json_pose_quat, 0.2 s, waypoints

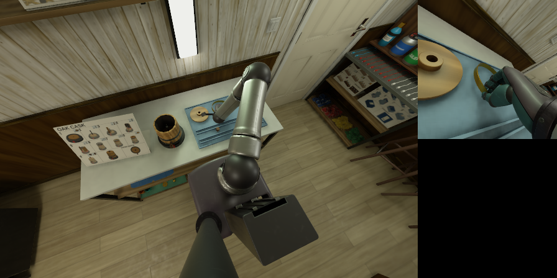R 572 -155 45, 18 -13 -98, 88 -42 22, 0, tips 15 41 124, 20 55 125, 4 51 125, -13 51 122, -27 50 109. Base. Camera 0 129 919, 41 -15 -90, -35 -94 0
{"arm": {"position": [0.572, -0.155, 0.045], "rotation": [0.103, 0.842, 0.528, 0.041], "gripper": 0.000, "thumb": [0.015, 0.041, 0.124], "index": [0.020, 0.055, 0.125], "middle": [0.004, 0.051, 0.125], "ring": [-0.013, 0.051, 0.122], "little": [-0.027, 0.050, 0.109]}, "base": [0.000, 0.000, 0.000]}

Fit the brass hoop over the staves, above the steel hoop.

{"arm": {"position": [0.576, -0.155, 0.061], "rotation": [0.149, 0.836, 0.524, 0.061], "thumb": [0.017, 0.056, 0.117], "index": [0.020, 0.045, 0.122], "middle": [0.005, 0.048, 0.123], "ring": [-0.012, 0.047, 0.120]}}
